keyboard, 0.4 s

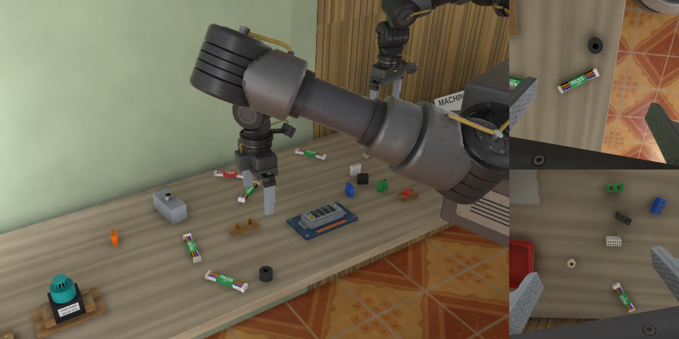R 372 601 1392, 0 100 0, -71 0 -70, 110. L -9 608 923, 0 100 0, 38 0 -93, 110. Base. Camera 858, -1 51 86, 100 3 0

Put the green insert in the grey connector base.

L> a75 f46 s37 q32
